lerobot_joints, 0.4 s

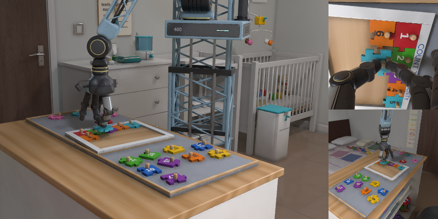R joints -4 63 -31 106 64 31 52, 638 -218 77, 0 0 -100, -56 -83 0, 6, tips 0 -16 175, 30 100 175, 0 14 178, -30 97 176. Torso joints 766. Base. Camera 1973 451 480, -93 -29 -24, -30 95 1
{"j1.pos": -4.0, "j2.pos": 63.0, "j3.pos": -31.2, "j4.pos": 106.1, "j5.pos": 64.5, "j6.pos": 31.0, "j7.pos": 52.0, "grip.pos": 4, "thumb_x.pos": 0.0, "thumb_y.pos": -16.0, "thumb_z.pos": 175.5, "index_x.pos": 30.3, "index_y.pos": 99.7, "index_z.pos": 174.8, "middle_x.pos": 0.0, "middle_y.pos": 13.7, "middle_z.pos": 177.8, "ring_x.pos": -30.3, "ring_y.pos": 97.4, "ring_z.pos": 175.6, "t1.pos": 766.0, "forward.pos": 0.0, "left.pos": 0.0, "turn_left.pos": 0.0}

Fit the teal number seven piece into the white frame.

{"j1.pos": -3.5, "j2.pos": 64.1, "j3.pos": -31.2, "j4.pos": 105.7, "j5.pos": 65.8, "j6.pos": 30.8, "j7.pos": 51.5, "grip.pos": 0, "thumb_x.pos": 0.0, "thumb_y.pos": -8.6, "thumb_z.pos": 172.8, "index_x.pos": 30.3, "index_y.pos": 99.4, "index_z.pos": 174.9, "middle_x.pos": 0.0, "middle_y.pos": 1.9, "middle_z.pos": 172.9, "ring_x.pos": -30.3, "ring_y.pos": 97.0, "ring_z.pos": 175.8, "t1.pos": 765.1, "forward.pos": 0.1, "left.pos": 0.0, "turn_left.pos": 0.0}
